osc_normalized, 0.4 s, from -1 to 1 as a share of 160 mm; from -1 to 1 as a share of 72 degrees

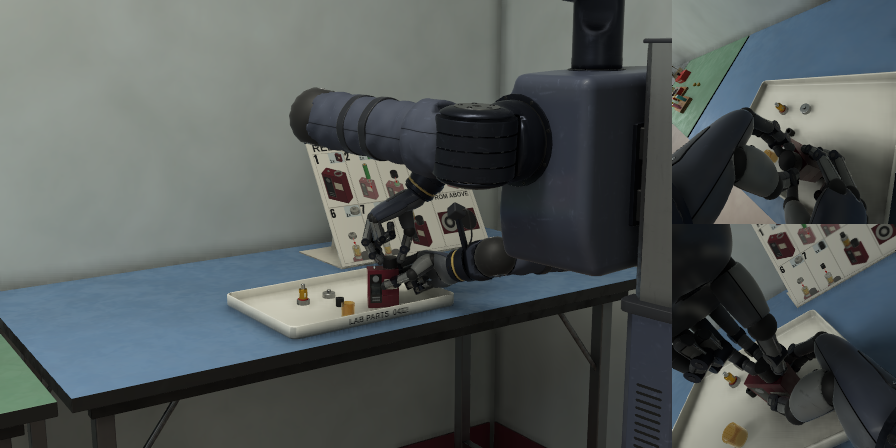R 510 -3 51, 54 73 -42, 80 -60 0, 23, tips 16 27 124, 25 64 126, 6 65 124, -10 43 56, -22 42 51. L 506 -6 101, 0 0 -100, -75 -66 0, 20, tips 15 -28 124, 24 -63 126, 7 -64 126, -10 -43 56, -22 -42 51. Base. Camera -810 1141 532, 77 -60 -21, -62 -79 -2

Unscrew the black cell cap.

[0.000, 0.000, 0.000, 0.000, 0.000, 0.000, 0.83, 0.000, 0.000, 0.000, 0.000, 0.000, 0.000, 0.000, 0.000, 0.000, 0.000, 0.000, 0.000, 0.000, 0.000, 0.000, 0.005, -0.004, -0.004, 0.000, -0.001, -0.080, 0.42, -0.007, 0.081, 0.009, 0.007, -0.056, 0.003, -0.001, -0.056, 0.004, 0.000, 0.000, 0.000, 0.000, 0.000, 0.000, 0.000, 0.000, 0.000]
